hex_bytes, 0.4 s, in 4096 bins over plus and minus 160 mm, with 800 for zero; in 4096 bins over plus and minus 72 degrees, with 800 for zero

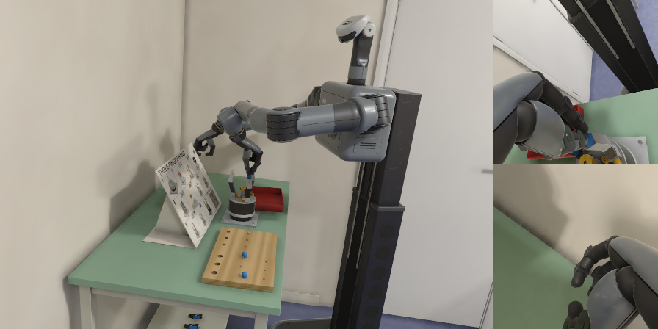R -164 510 1792, 1 100 0, -99 1 16, 7, tips 17 30 107, 25 63 109, 6 44 75, -13 40 67. L 50 453 1445, -4 100 6, -92 -1 -40, 0, tips 16 -40 124, 24 -53 125, 6 -53 125, -13 -40 66. Base. Camera 679, 2 29 96, 100 -8 0

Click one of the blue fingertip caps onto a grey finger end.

800800800800800800ED88008008008008008008008008008008008007F180184680080F800FFF8137517BD7F986C7D88008547D78008007CC800800800
